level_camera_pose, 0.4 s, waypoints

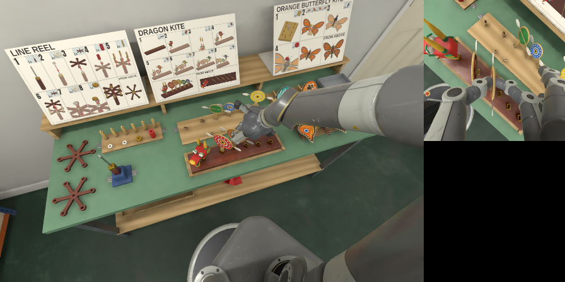R 100 616 415, -36 87 34, 55 -10 83, 0, tips 0 -14 174, 30 95 176, 0 9 176, -30 108 170. Base. Head 40 59. Camera 782, 0 86 51, 100 0 0
R525654354464587534555490583000t500500500i500500500m500500500r500500500 B500500500 E500500

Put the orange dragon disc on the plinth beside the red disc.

R525655354464587535554489583000t500499499 E499500
